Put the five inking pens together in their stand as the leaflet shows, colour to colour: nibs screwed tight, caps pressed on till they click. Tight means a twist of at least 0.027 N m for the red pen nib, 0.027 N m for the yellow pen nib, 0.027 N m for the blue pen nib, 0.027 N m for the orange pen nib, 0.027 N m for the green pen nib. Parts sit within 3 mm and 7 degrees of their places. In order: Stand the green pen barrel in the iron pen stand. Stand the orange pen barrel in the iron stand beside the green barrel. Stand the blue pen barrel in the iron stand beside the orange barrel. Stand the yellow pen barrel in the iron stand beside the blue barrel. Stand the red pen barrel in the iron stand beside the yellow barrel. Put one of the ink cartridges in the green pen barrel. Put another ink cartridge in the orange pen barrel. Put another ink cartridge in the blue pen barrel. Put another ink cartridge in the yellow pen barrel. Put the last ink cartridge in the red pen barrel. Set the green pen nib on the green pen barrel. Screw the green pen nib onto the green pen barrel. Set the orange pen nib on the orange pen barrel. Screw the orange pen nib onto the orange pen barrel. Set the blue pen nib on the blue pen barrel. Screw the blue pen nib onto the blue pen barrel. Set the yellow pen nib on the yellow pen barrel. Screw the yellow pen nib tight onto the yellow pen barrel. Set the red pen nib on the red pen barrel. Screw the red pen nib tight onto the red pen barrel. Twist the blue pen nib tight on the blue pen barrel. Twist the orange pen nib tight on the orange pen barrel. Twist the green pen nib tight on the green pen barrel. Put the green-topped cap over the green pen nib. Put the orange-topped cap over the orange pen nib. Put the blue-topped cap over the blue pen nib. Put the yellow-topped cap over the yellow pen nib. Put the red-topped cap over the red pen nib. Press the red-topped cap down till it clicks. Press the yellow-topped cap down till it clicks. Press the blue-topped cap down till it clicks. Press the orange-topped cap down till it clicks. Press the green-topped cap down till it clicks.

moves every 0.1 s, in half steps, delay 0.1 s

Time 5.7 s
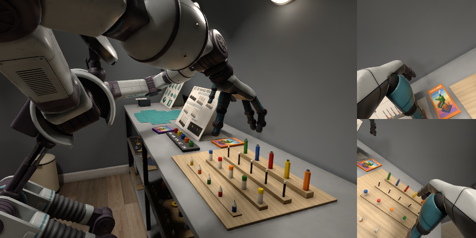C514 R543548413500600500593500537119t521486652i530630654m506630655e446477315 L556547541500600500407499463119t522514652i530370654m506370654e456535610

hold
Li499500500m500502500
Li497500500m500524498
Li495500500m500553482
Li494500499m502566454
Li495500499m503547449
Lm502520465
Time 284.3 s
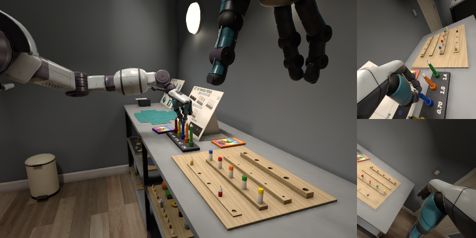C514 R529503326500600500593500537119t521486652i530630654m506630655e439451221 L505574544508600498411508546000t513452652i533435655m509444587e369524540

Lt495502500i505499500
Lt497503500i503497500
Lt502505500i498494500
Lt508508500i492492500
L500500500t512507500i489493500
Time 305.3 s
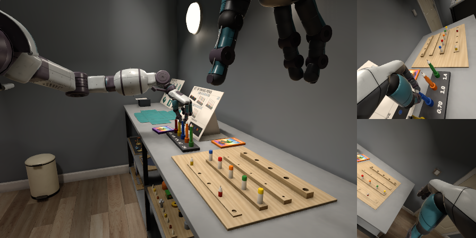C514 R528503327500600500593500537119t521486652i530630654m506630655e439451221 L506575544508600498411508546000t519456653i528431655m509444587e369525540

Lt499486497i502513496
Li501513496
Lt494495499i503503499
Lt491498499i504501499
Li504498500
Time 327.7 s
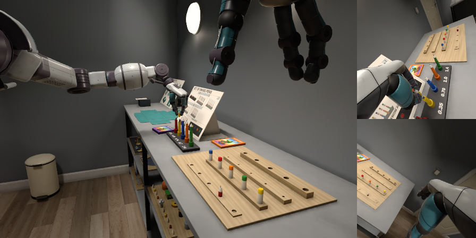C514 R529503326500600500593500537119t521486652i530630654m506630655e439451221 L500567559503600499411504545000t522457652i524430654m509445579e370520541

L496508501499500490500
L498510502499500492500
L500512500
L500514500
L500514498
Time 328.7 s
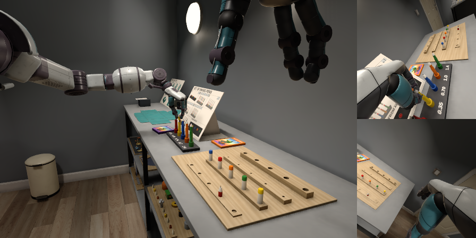C514 R528503327500600500593500537119t521486652i530630654m506630655e439451221 L500573559509600498411509545000t522457652i524430654m509445579e367523541

L500508500
L500508500
hold
L500504500
hold
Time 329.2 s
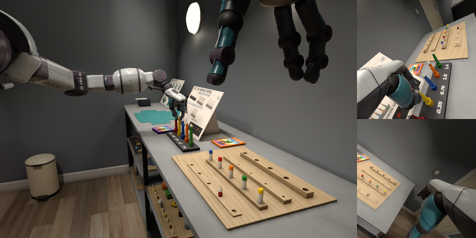C514 R528503326500600500593500537119t521486652i530630654m506630655e439451221 L500574559509600498411509545000t522457652i524430654m509445579e367523541

hold
Lt501490497i501509497
Lt500499499i500501499m500500502
Lt499505500i500495500m500500503
Lt500505500m500500504
L500500500m500500503
Lt501501500m500500503
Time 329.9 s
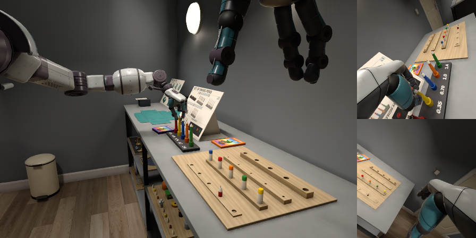C514 R529503327500600500593500537119t521486652i530630654m506630655e439451221 L500575559509600498411509545006t522461652i524425654m509445584e367524540

Li499500500
Lt501498500i499502500m500500502
Lt501494499i500507499
Lt502489498i502512498
Lt501487497i502512497m500500501
Lt499489498i502511497
Lt498490498m500500501
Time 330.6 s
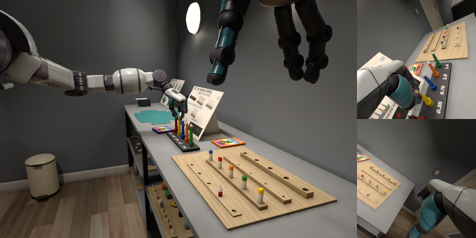C514 R529503326500600500593500537119t521486652i530630654m506630655e439451221 L500574559509600498411509545000t523456652i525430654m509445587e367523541

Lt498489497i503511496
Lt498489497
Lt498488497i504512496m500500501
Lt498487497i504512496
Lt499486498i503513497
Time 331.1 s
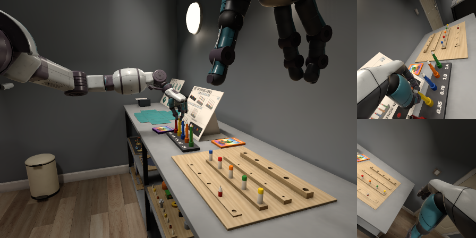C514 R529503326500600500593500537119t521486652i530630654m506630655e439451221 L500574559509600498411509545000t517455652i529430654m509445588e367523541

hold
Lt503488498i500511497
Lt497499500i503501500
Lt496502500i505498500
Lt497503500i503497500
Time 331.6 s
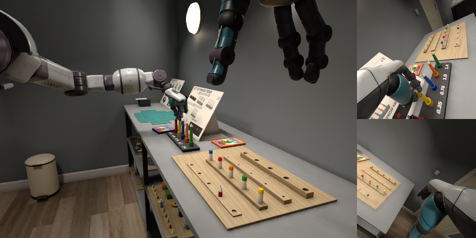C514 R528503326500600500593500537119t521486652i530630654m506630655e439451221 L500574559509600498411509545000t510451653i534435655m509445588e367523541

Lt502506500i499494500
Lt508508500i493493500
Lt512507500i489493500
Lt511504499i491497499
Lt507498499i495503499
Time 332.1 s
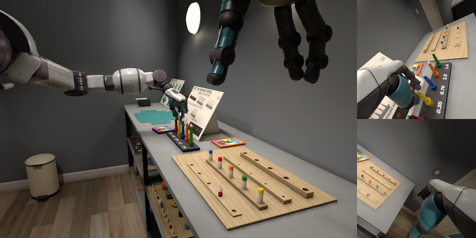C514 R529503326500600500593500537119t521486652i530630654m506630655e439451221 L500575559509600498411509545004t519460653i528426655m509445588e367523540

Lt503491498i499509498
Lt501487498i501512498
Lt499489498i502511498
Lt498490498i502511497
Lt498489497i502511496
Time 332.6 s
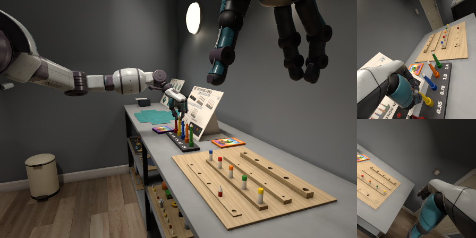C514 R528503326500600500593500537119t521486652i530630654m506630655e439451221 L500574559509600498411509545000t522456652i525430655m509445588e367523541

Lt498489497i503511496
Lt498488497i504511496
Lt498487497i504512496
Lt499486497i503512496
Li502512497
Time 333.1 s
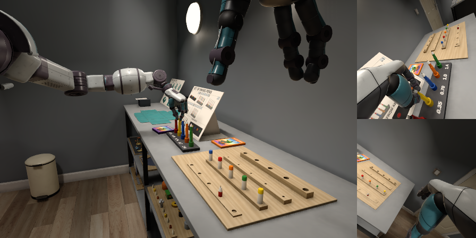C514 R528503326500600500593500537119t521486652i530630654m506630655e439451221 L500574559509600498411509545000t515454652i530432654m509445588e367523541

Lt502488498i500512497
Lt497499500i502502500
Lt496501500i504499499
Lt497502500i505497500
Lt500504500i501495500
